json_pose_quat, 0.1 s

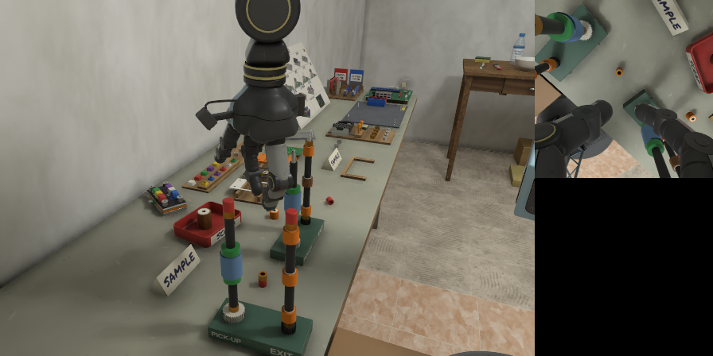R 517 359 198, 5 -3 -100, 86 -50 6, 24, tips 0 -25 176, 30 123 159, 0 23 178, -30 122 159. Camera 180 830 499, 51 -74 -43, -82 -57 0
{"arm": {"position": [0.517, 0.359, 0.198], "rotation": [0.027, 0.866, 0.499, 0.013], "gripper": 0.024, "thumb": [0.000, -0.025, 0.176], "index": [0.030, 0.123, 0.159], "middle": [0.000, 0.023, 0.178], "ring": [-0.030, 0.122, 0.159]}}

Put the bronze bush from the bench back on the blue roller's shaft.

{"arm": {"position": [0.518, 0.360, 0.142], "rotation": [0.025, 0.867, 0.498, 0.017], "gripper": 0.025, "index": [0.030, 0.125, 0.156], "ring": [-0.030, 0.125, 0.157]}}
